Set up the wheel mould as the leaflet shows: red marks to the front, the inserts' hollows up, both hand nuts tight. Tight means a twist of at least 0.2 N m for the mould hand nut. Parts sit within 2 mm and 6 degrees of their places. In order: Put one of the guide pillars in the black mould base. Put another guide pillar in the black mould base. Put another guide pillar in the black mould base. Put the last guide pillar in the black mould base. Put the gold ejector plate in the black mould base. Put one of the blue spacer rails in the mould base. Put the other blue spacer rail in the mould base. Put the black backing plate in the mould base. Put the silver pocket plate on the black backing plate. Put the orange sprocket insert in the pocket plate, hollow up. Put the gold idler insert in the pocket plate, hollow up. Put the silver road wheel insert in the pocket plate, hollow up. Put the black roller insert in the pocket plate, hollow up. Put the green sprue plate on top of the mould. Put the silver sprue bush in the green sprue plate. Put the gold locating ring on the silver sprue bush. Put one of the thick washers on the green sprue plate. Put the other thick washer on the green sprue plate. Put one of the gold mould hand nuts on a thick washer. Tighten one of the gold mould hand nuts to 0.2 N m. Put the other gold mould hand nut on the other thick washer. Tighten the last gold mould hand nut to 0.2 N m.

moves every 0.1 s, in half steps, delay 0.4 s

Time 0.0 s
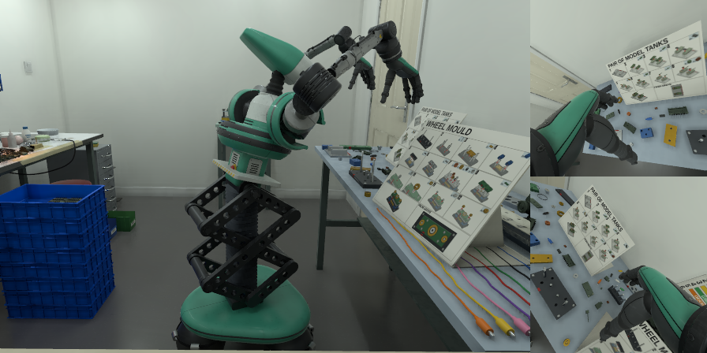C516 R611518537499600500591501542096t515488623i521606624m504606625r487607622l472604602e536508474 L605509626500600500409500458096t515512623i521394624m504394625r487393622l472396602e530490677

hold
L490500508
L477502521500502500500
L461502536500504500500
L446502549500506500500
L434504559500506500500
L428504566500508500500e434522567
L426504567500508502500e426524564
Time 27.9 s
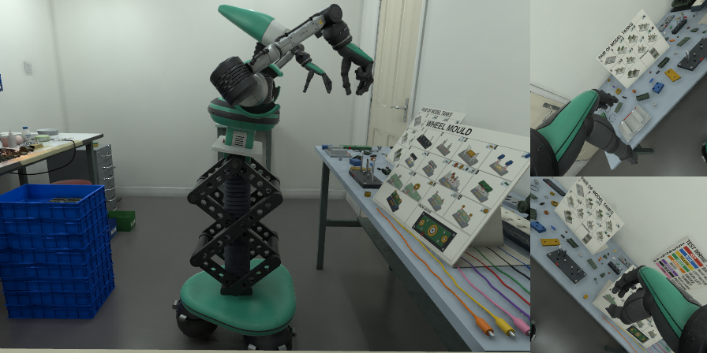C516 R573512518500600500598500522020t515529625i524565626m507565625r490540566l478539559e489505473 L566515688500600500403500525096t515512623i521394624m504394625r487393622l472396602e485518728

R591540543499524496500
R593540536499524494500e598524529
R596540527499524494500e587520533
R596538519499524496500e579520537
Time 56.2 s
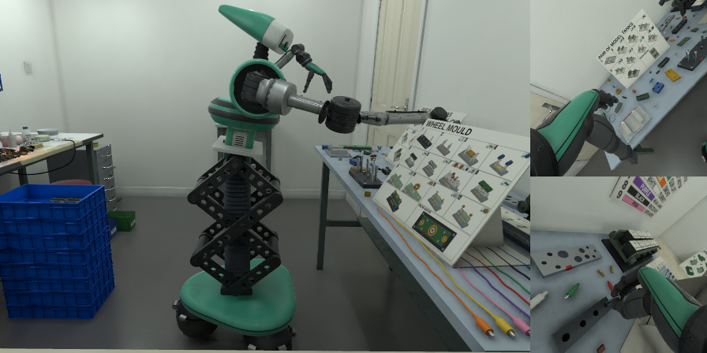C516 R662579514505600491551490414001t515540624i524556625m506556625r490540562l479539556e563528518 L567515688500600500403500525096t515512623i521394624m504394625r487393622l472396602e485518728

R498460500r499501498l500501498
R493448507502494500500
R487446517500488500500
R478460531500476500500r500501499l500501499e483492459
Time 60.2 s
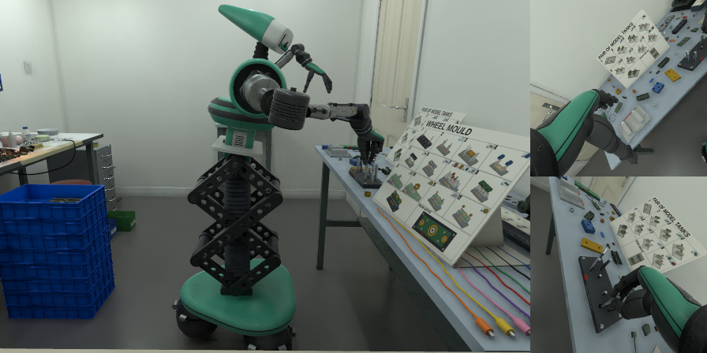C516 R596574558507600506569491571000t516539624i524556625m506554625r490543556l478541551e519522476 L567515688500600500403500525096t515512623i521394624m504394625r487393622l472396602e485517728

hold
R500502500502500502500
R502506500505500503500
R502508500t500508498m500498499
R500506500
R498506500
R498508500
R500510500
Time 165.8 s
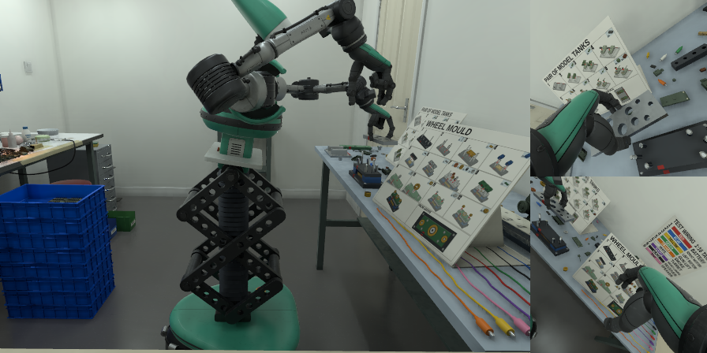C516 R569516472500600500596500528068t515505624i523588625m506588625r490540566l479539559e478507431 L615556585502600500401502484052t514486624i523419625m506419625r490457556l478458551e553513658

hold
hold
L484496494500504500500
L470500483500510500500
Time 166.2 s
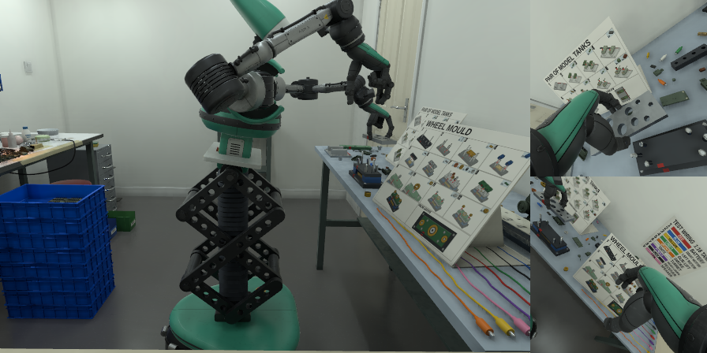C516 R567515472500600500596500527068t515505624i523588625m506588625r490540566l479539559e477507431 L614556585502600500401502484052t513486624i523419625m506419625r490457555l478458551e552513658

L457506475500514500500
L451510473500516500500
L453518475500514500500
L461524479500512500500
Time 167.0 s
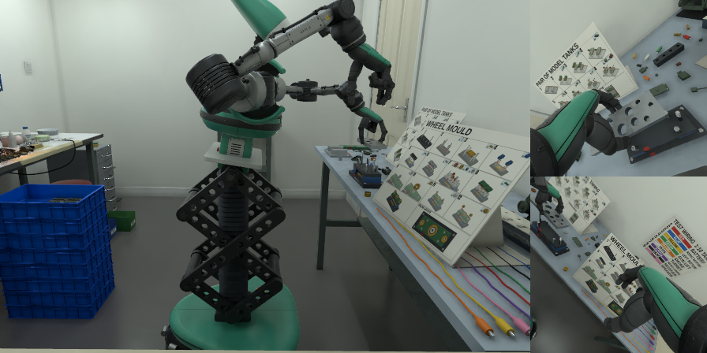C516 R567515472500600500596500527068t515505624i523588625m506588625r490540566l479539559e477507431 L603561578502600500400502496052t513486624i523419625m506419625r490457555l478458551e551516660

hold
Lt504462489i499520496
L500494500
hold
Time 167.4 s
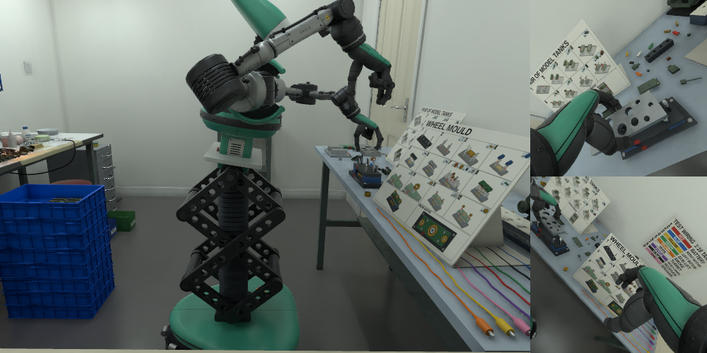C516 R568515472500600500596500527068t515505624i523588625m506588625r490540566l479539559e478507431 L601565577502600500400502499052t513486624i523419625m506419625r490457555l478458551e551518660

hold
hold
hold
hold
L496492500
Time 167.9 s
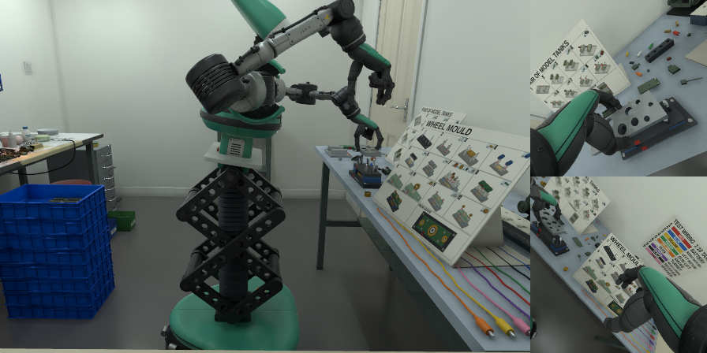C516 R568515472500600500596500527068t515505624i523588625m506588625r490540566l479539559e477507431 L601565577502600500400502499052t513486624i524419625m506419625r490457555l478458551e551518660

hold
Lt505462489m499519496
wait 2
L498494488500498500500
L499496478e517494480
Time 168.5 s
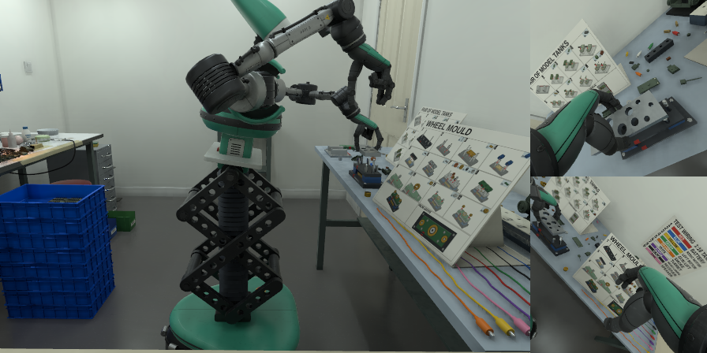C516 R567515472500600500596500527068t515505624i523588625m506588625r490540566l479539559e477507431 L600565577502600500400502499052t513486624i524419625m506419625r490457555l478458551e551518660

L499496476500498500500e519492477
L501494480
L498494486
L498496490500498500500
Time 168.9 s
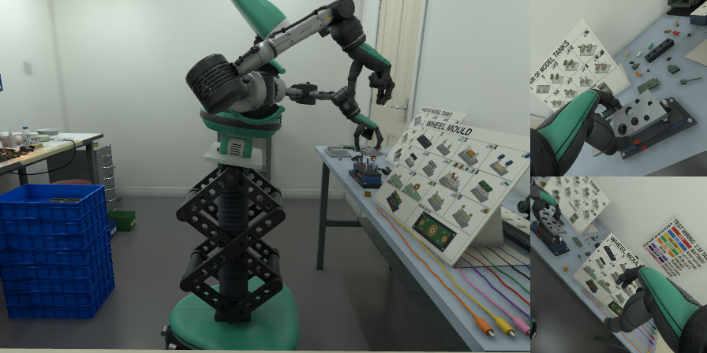C516 R567515472500600500596500527068t515505624i523588625m506588625r490540566l479539559e477507431 L600565576502600499400502498052t515486624i524419625m506419626r490457555l478458551e553518658

L498498494
L498500498
L498500500
L500500500
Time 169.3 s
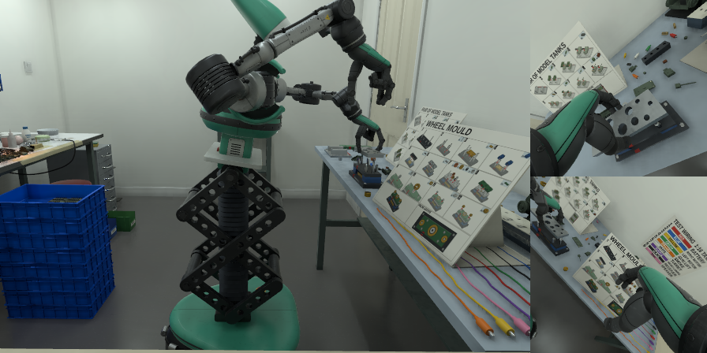C516 R568515472500600500596500527068t515505624i523588625m506588625r490540566l479539559e478507431 L601566572502600500400502497052t515486624i524419625m506419626r490457555l478458551e555517655

L500498500
L498500500
hold
hold
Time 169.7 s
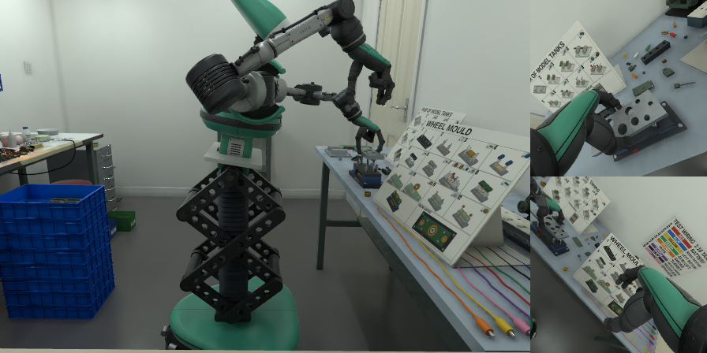C516 R567515472500600500596500527068t515505624i523588625m506588625r490540566l479539559e478507431 L601567571502600500400502496052t515486624i524419625m506419626r490457555l478458551e555518654

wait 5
L498496500
L498492500
L500488500
L500486500
L500484500
L500488500500500500500
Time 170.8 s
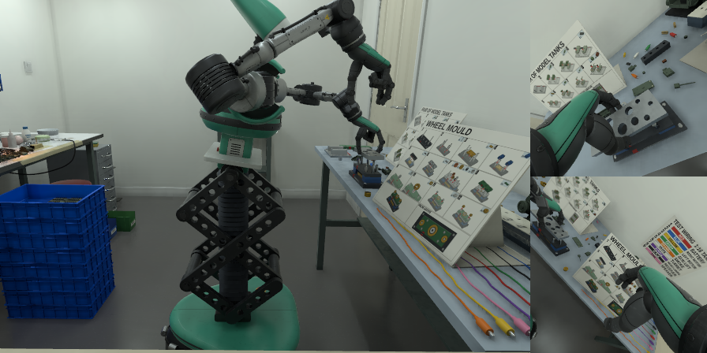C516 R567515472500600500596500527068t515505624i523588625m506588625r490540566l479539559e477507431 L600567571502600500400502496052t515486624i524419625m506419626r490457555l478458551e555518654

hold
hold
hold
hold
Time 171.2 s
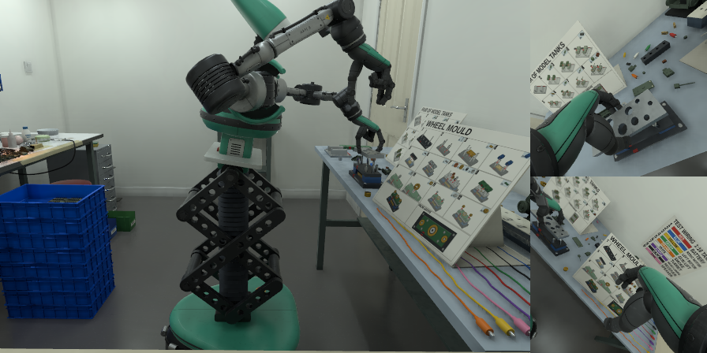C516 R567515472500600500596500527068t515505624i523588625m506588625r490540566l479539559e478507431 L601566572502600500400502496052t515486624i524419625m506419626r490457555l478458551e555518654

hold
L498494500502504498500
L496494500506506498500
L496496500t502462489
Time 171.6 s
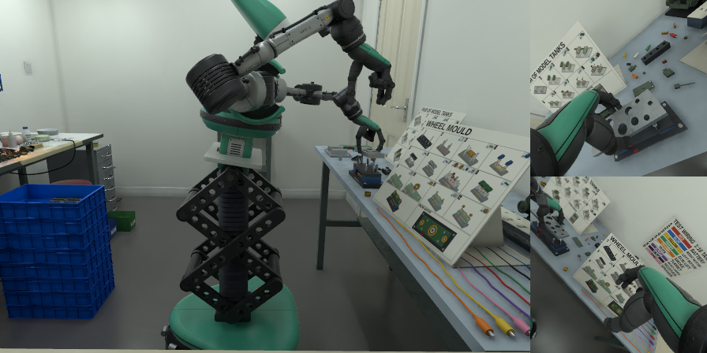C516 R568515472500600500596500527068t515505624i523588625m506588625r490540566l479539559e478507431 L601566572501600500400501496052t515486624i524419625m506419626r490457555l478458551e555518654

L498498500502502500500
L498500500
L500500500
L498500500
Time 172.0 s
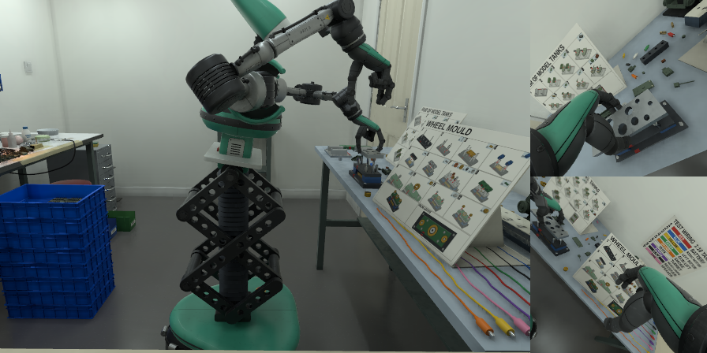C516 R567515472500600500596500527068t515505624i523588625m506588625r490540566l479539559e478507431 L600566572502600502400502499052t515486624i524419625m506419626r490457555l478458551e555517654

L498500500
hold
hold
hold
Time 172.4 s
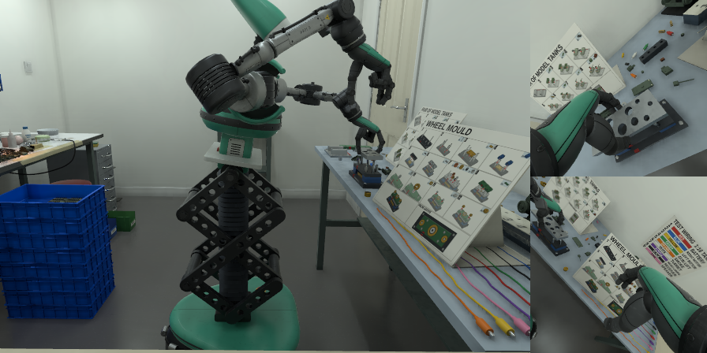C516 R567515472500600500596500527068t515505624i523588625m506588625r490540566l479539559e478507431 L601568572502600503400502499052t514486624i524419625m506419626r490457555l478458551e555518654

hold
hold
hold
hold
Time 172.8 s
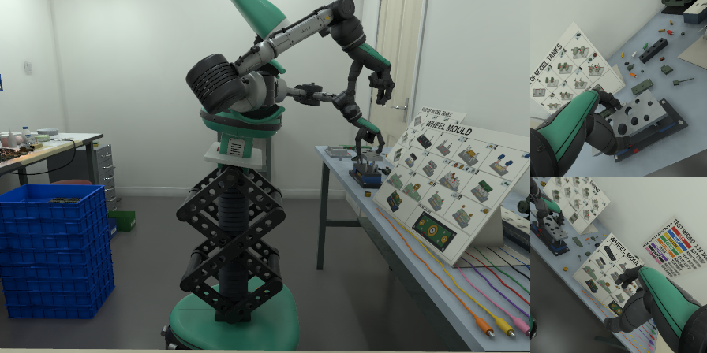C516 R568515472500600500596500527068t515505624i523588625m506588625r490540566l479539559e478507431 L600568572502600503400502499052t514486624i524419625m506419626r490457555l478458551e555518654

L498528500
L498558500
L498552500e498520498
L498530500e500508498
L498534500e500512498
L498538500e500514498
Le500512496
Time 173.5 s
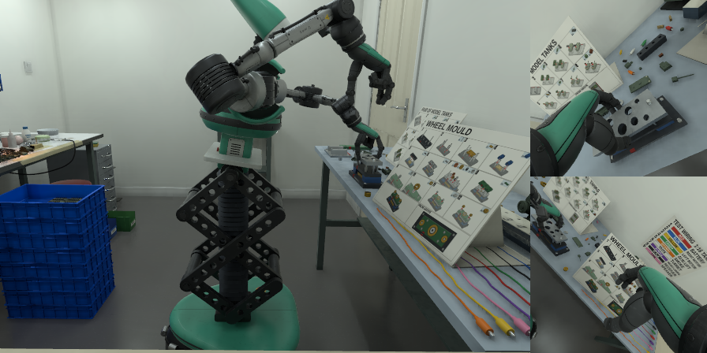C516 R567515472500600500596500527068t515505624i523588625m506588625r490540566l479539559e477507431 L601574571503600502400503499052t514487624i524420625m505420626r490457555l478458551e555521654

hold
hold
hold
hold
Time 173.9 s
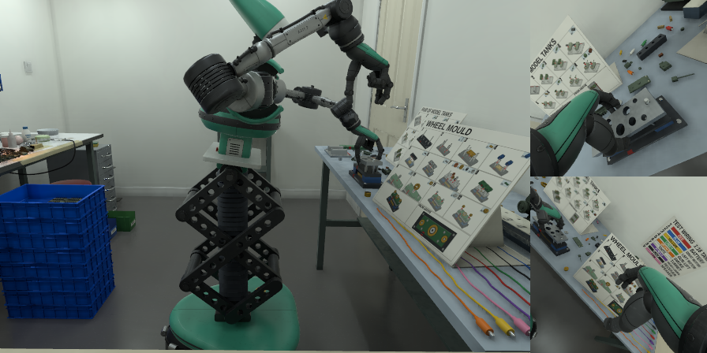C516 R567515472500600500596500527068t515505624i523588625m506588625r490540566l479539559e477507431 L601576571504600502400504499052t512487624i524420625m505420625r490457555l478458551e555522654

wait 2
L496514502500500502500t503479497i499509499m501509498
L496500500500500500500t500501500i500501500m500501500
L496498500i500499500m500499500
Lt500502500i500499500
Lt500501500i500498500m500498500
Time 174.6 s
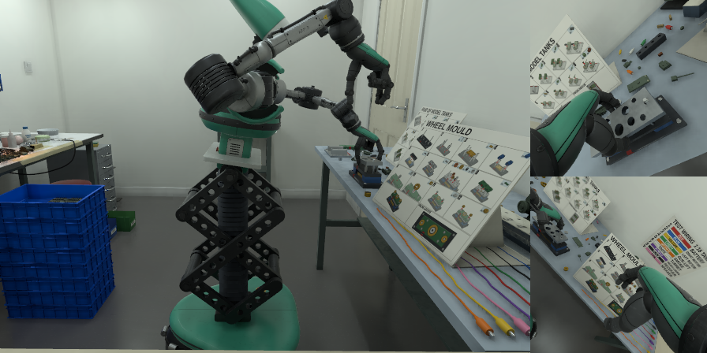C516 R567515472500600500596500527068t515505624i523588625m506588625r490540566l479539559e477507431 L601576571504600502400504499052t512487624i524420625m505420625r490457555l478458551e555522654

L496498500t500502500i500498500m500498500
L498496500t501508500i500492500m500492500r500501504l501502503
L500494500t502508500i500488500m501489499l500501503
Li500491500m501492499r500502507l501502506
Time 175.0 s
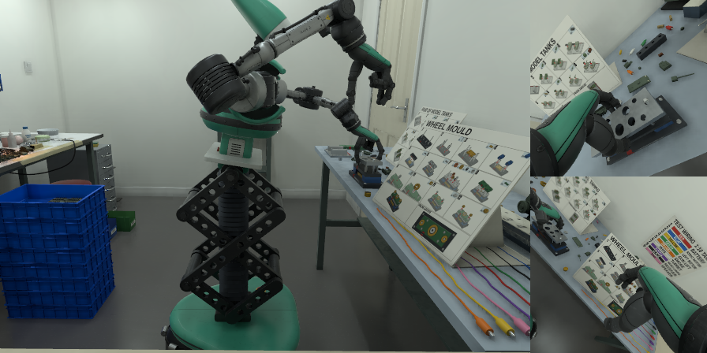C516 R567515472500600500596500527068t515505624i523588625m506588625r490540566l479539559e478507431 L601576571504600502400504499057t512489624i524418625m505418626r490457555l478458551e555522654

Lt502502500i500499500m501499500r500501504l500501503
Lt501500500i500504500r500500502
Lr500500502l500500502
Lm500501500
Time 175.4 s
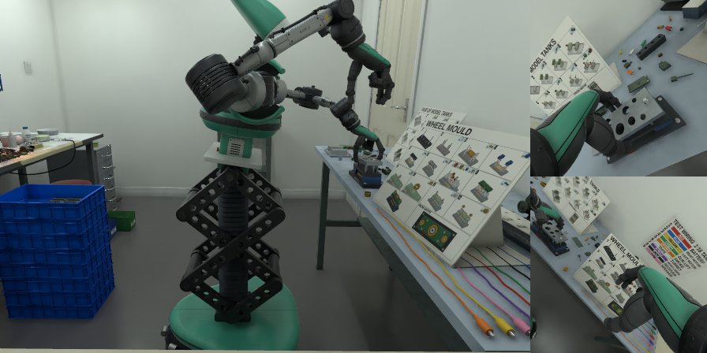C516 R567515472500600500596500527068t515505624i523588625m506588625r490540566l479539559e478507431 L600575571504600502400504499074t513497624i524407625m506408625r490458559l478459553e555522654

Lr500500502
Lr500500502l501500501
Ll501500501
hold
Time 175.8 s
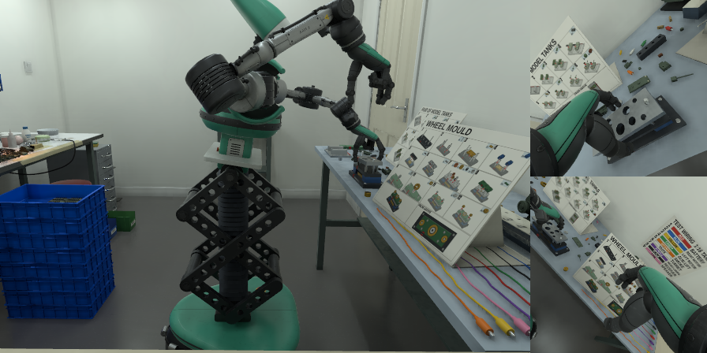C516 R567515472500600500596500527068t515505624i523588625m506588625r490540566l479539559e477507431 L600575571504600502400504499073t515497624i524410625m506409625r490459564l478460558e555522654

Lr500501501l500500501
hold
hold
L500500500
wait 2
L500498486498500500500
L501496470494500500500
L501494462492500500500
L501492458492500498500e517498474
L501492458492500498500
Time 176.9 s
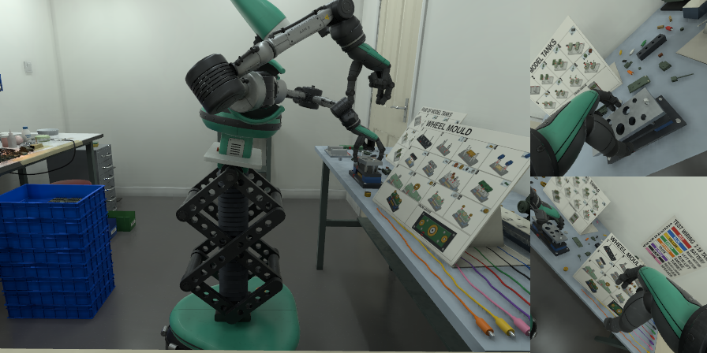C516 R567515472500600500596500527068t515505624i523588625m506588625r490540566l479539559e478507431 L600575571504600502400504499073t515497624i524410625m506409625r490460566l478460559e556522653

L501492458492502500500
L499494462492502500500
L501496470494500500500
L500496484
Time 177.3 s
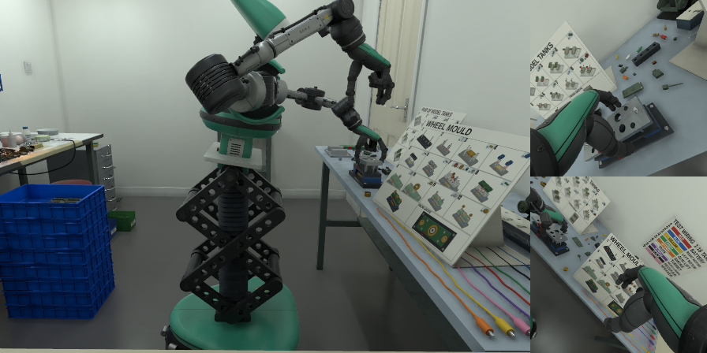C516 R567515472500600500596500527068t515505624i523588625m506588625r490540566l479539559e478507431 L601573562504600497400504499073t515497624i524410625m506409625r490460566l478460559e559522648

hold
hold
hold
Lt500494500i500507500m500505500
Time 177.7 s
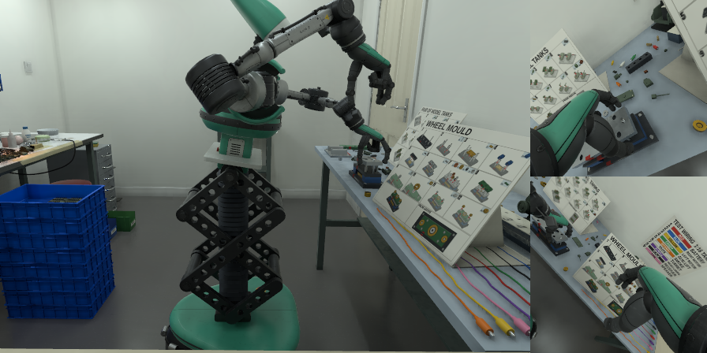C516 R567515472500600500596500527068t515505624i523588625m506588625r490540566l479539559e478507431 L601572555504600492400504499073t515497624i524410625m506409625r490460566l478460559e561523643

L500500500
Lt500494500i500506500m500505500
Lt500495500i500506500m500505500
Lt500495500i500506500m500505500
Lt500495500i500501500m500505500
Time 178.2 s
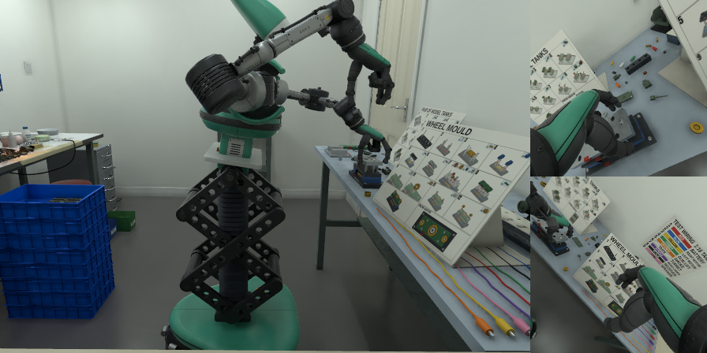C516 R567515472500600500596500527068t515505624i523588625m506588625r490540566l479539559e478507431 L601572555504600492400504499067t515495624i524414625m506412625r490460566l478460559e561523643

Lt500500501m500505500
Lt501494500i499503500m500503499
Lt501479497i499511499m500509498r500499498l501500498
Lt503466492i499518498m500515496r500500497
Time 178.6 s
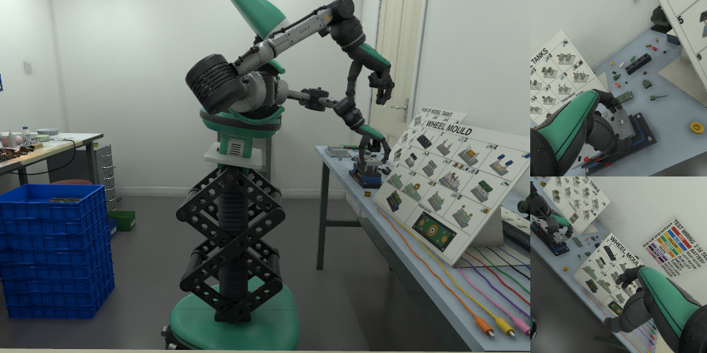C516 R567515472500600500596500527068t515505624i523588625m506588625r490540566l479539559e478507431 L601572555504600492400504499056t515489624i524419625m506418625r490460566l478460559e561523643

Lt503463490i499520497m500518495l501500497
Lt503462490i498522497m499520495r500500497
Lt503463490i498522496m499520495r500500497l501500498
Ll500500498
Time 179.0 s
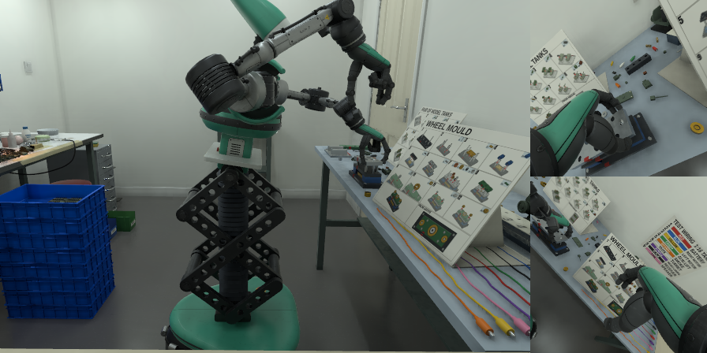C516 R567515472500600500596500527068t515505624i523588625m506588625r490540566l479539559e478507431 L601572555504600492400504499053t515487624i524419625m506419625r490460565l479460558e561523643

Li498521496m500519495r500500497l500500498
hold
L500504500504500500500t503462489r500499497l500499498
L500506498506500500500
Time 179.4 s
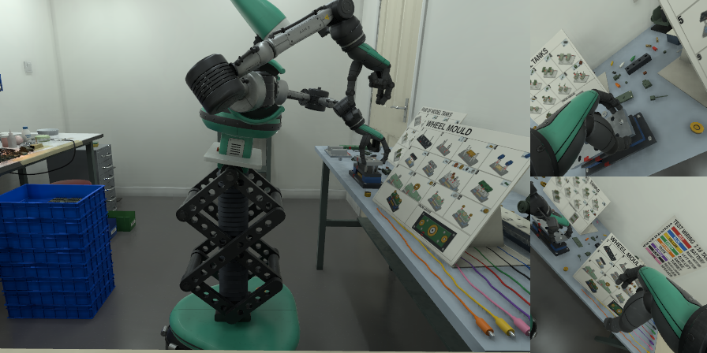C516 R567515472500600500596500527068t515505624i523588625m506588625r490540566l479539559e478507431 L601572555504600492400504499052t515487625i524420625m506420625r490460561l479460555e561523643

L500508498506500500500
L500512498506500502500r500499498l500499498
L500514498508500502500
L498516500508500502500
L500518500506500502500r500498499
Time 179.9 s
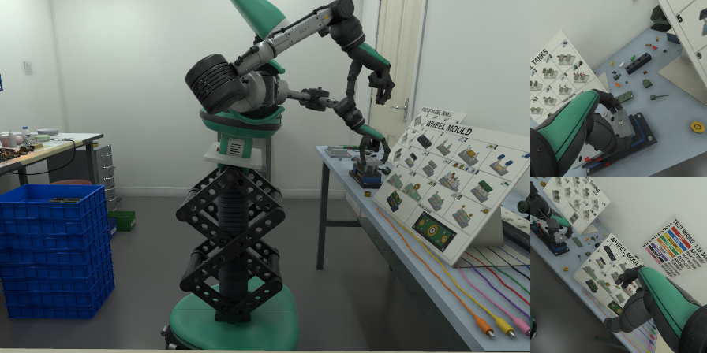C516 R567515472500600500596500527068t515505624i523588625m506588625r490540566l479539559e478507431 L601572555504600494400504499052t515486624i524420625m506420625r490459558l478459553e561523642

L500518500
hold
hold
hold
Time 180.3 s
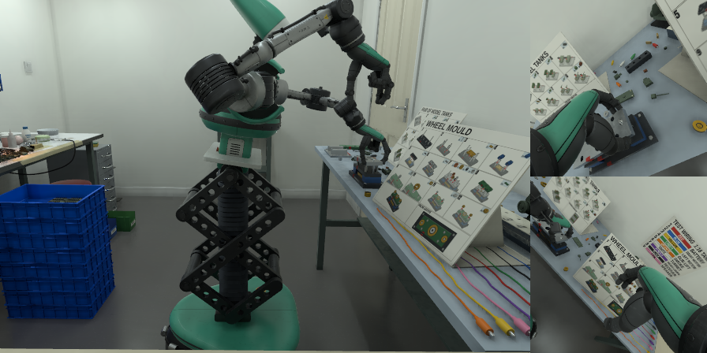C516 R567515472500600500596500527068t515505624i523588625m506588625r490540566l479539559e478507431 L601573554504600498400504499052t515486624i524420625m506420625r490459556l478458551e562523640

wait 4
L498508500t502480497i499510499m500509498
L498502500500500500500t500499500i500501500m500501500
L498500500t500501500i500499500m500499500
Lt500501500i500499500m500499500
Lt500501500i500498500m500498500
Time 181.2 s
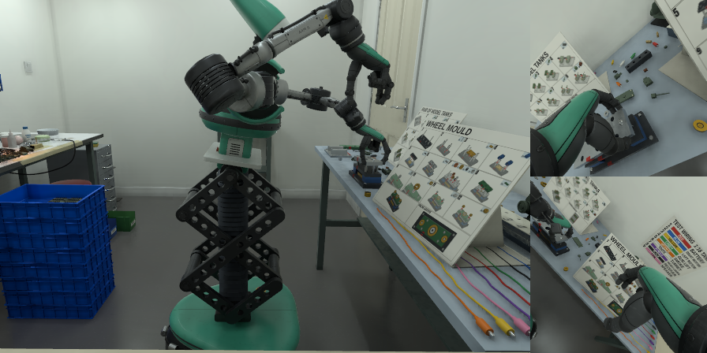C516 R567515472500600500596500527068t515505624i523588625m506588625r490540566l479539559e478507431 L601573554504600499400504499052t515487624i524420625m506420625r490457556l478458551e563523640

Lt500502500i500498500m500498500
Lt500508500i500492500m500492500r500501504l500501503
L500500504t500509500i500490500m500490500
L499502520i500493500m500493500r500502507l501502506
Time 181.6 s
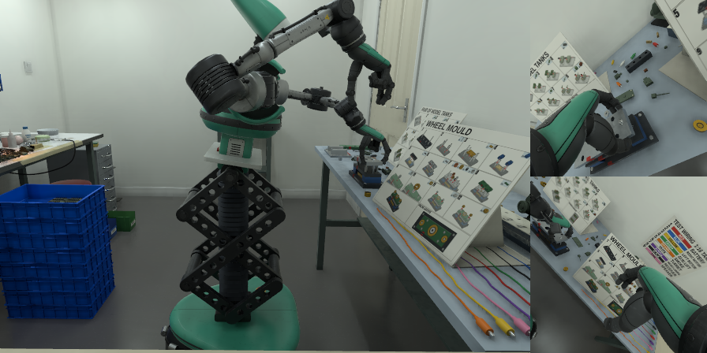C516 R567515472500600500596500527068t515505624i523588625m506588625r490540566l479539559e478507431 L601573554504600499400504499057t514489624i524417625m506417625r490457556l478458551e562523640

L499504540498500498500t501502500i500499500m500499500e481494539
L500504562496500498500r499500503l500500503e468492561
L500504576496500500500r500500502l500500502e458494573
L498508584496500500500r500500502l500500502e448498579
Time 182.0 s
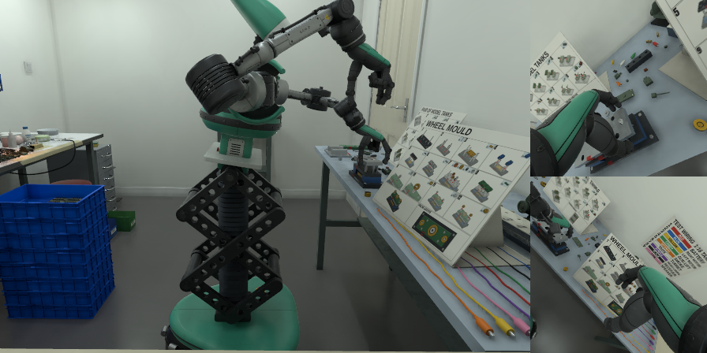C516 R567515472500600500596500527068t515505624i523588625m506588625r490540566l479539559e478507431 L600573556504600499400504499075t514497624i524408625m507408625r490458560l478460554e562523642

L498508586494500500500e438496578
L498506584494500500500r500500502e434494572
L498504576496500498500r500501501e438492560
L498504560
